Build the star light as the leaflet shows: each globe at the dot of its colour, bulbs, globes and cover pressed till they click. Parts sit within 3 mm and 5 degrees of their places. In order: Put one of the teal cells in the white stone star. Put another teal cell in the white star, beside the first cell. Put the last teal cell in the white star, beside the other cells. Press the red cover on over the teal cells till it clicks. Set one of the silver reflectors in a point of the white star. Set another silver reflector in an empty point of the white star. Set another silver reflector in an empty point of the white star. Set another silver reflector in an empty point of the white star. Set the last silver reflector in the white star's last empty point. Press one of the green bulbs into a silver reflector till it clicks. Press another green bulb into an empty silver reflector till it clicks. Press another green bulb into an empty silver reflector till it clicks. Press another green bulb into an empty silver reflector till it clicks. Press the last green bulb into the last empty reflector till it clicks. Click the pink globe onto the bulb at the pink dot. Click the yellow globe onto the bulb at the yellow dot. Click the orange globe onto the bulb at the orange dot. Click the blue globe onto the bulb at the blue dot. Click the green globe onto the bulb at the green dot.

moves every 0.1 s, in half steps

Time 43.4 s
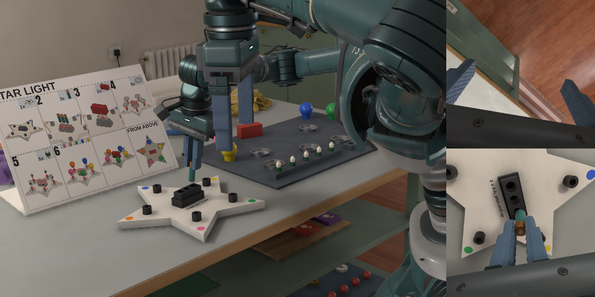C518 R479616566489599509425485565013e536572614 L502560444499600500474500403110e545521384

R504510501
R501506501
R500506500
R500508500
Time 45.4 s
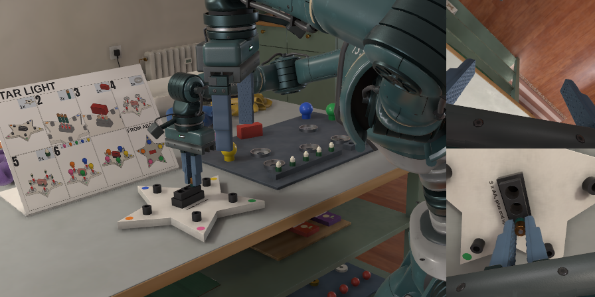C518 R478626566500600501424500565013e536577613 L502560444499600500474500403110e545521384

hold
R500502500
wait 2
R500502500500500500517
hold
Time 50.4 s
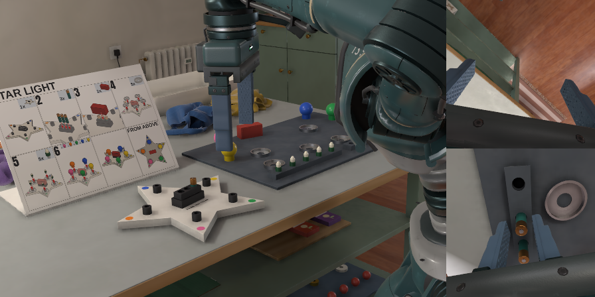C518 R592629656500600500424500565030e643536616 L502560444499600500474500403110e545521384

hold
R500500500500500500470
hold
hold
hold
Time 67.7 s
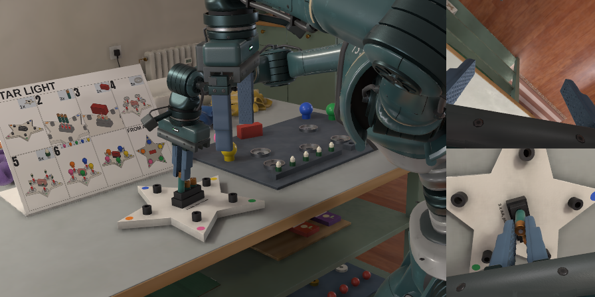C518 R473618558488599510426484565013e530570607 L502560444499600500474500403110e544521383

R503502497
R500504500497500497500
R499506501495500493500
R496508504491500489500
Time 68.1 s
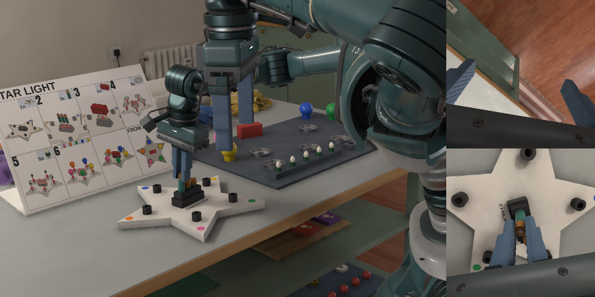C518 R472619558491599508425488565013e530571607 L502560444499600500474500403110e544521383

R494510503488500486500
R496516504489500488500
R497522503494500492500
R499522501
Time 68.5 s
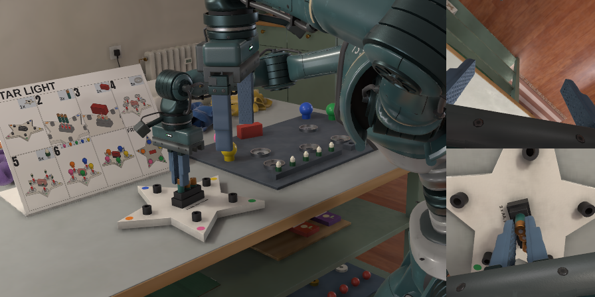C518 R472623559499600501425498566013e530572606 L502560444499600500474500403110e545521383

R500520500
R500518500500500500500
R500514500
hold
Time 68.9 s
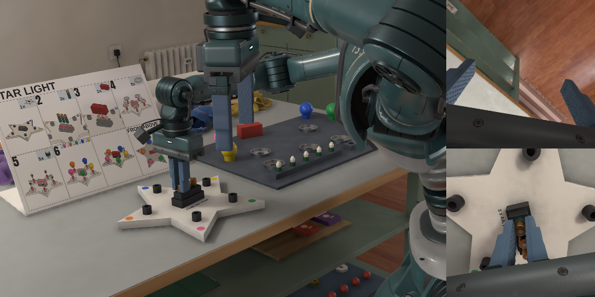C518 R472626559499600501425498566013e530574606 L502560444499600500474500403110e544521383

hold
R500502500500500500534
hold
hold
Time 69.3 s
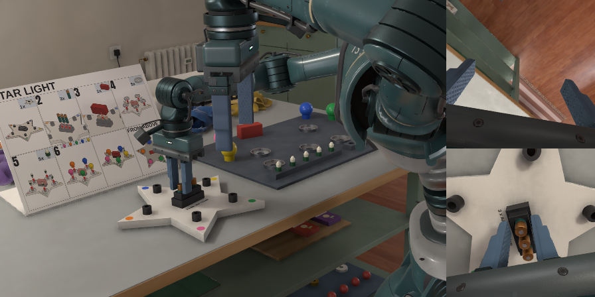C518 R472626559499600501425498566032e530574606 L502560444499600500474500403110e544521383

hold
hold
hold
R499488501
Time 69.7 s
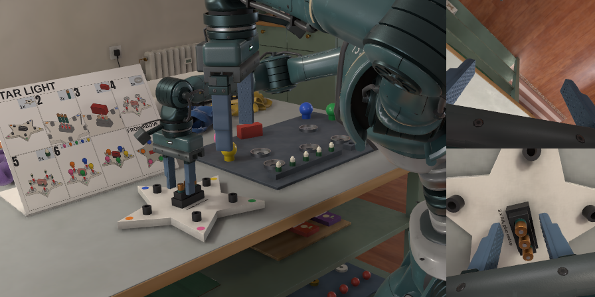C518 R472626559499600501425498566047e530574606 L502560444499600500474500403110e544521383

R502468504
R507456522500504500500
R517460553500506500500
R526472582499508499500
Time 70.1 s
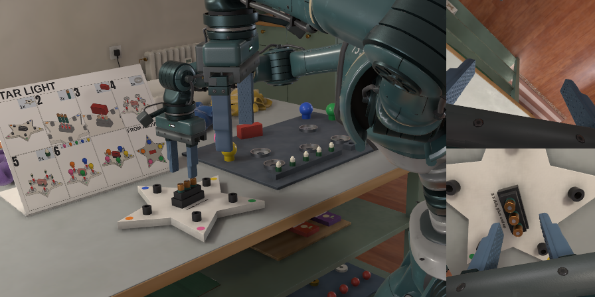C518 R474618566499600501427498568047e532571610 L502560444499600501474500403110e545521383

R533486597499510499500
R537496606500510500500
R537500609500510500500
R535500610501510499500
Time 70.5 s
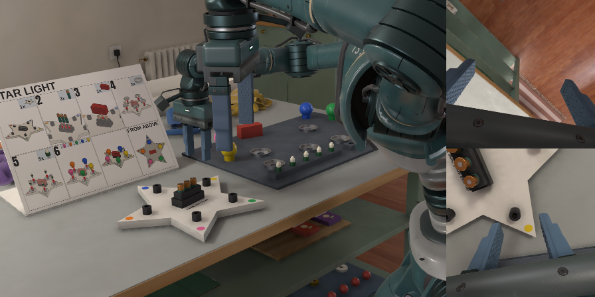C518 R482617589499600501432499573047e546569623 L502560444499600501474500403110e545521383

R534500609501510499500
R535500607499510499500
R535500607499510499500
R537502609500510500500
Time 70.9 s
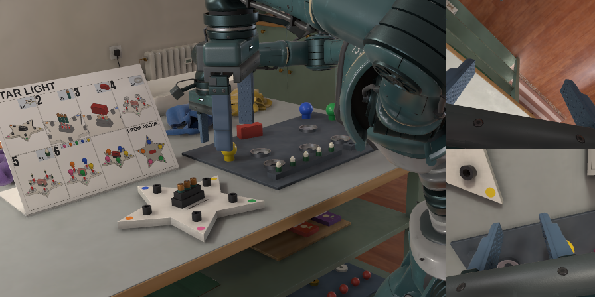C518 R489616612500600500438500578047e560567632 L502560444499600501474500403110e544521383

R535500610500510500500
R535500610500510500500
R535500607501512499500
R535502607501512499500
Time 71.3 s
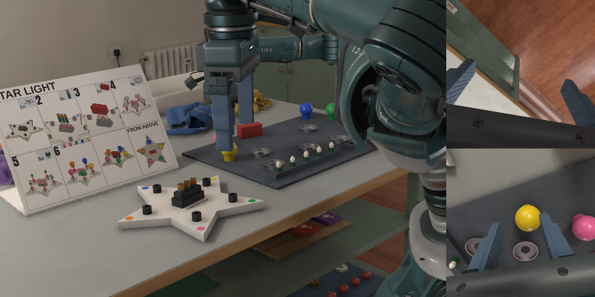C518 R497617635500600500444500583047e571565636 L502560444499600501474500403110e545521383

R535500607500510500500
R537500609500510500500
R537500609501510501500
R535500610501510501500
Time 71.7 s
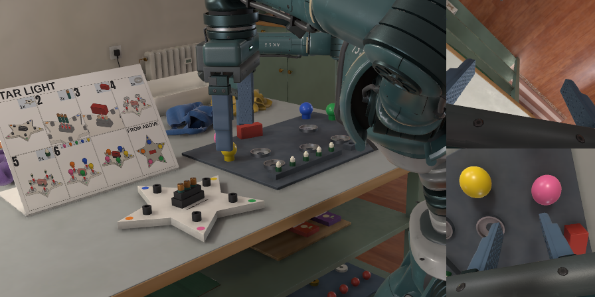C518 R505617658499600500450500587047e577564638 L502560444499600500474500403110e545521383

R534500609501510499500
R534502606501510499500
R532504602501510499500
R528510585501508501500
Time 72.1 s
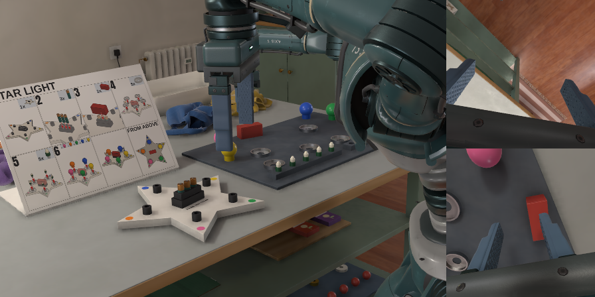C518 R512617680500600499457501590047e575563637 L502560444499600500474500403110e545521383

R520518561501506501500
R510522536
R502518515501502499500
R499510504
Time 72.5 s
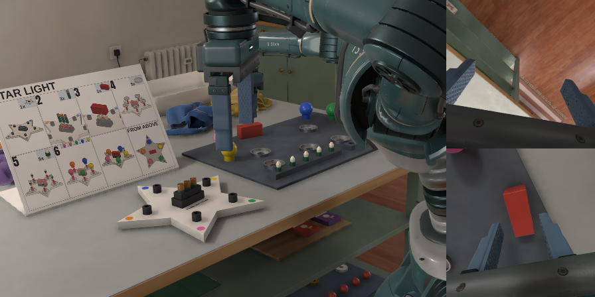C518 R514621686500600500459500591047e570564636 L502560444499600500474500403110e545521383

hold
R500500500
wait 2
R501522499
R503542497
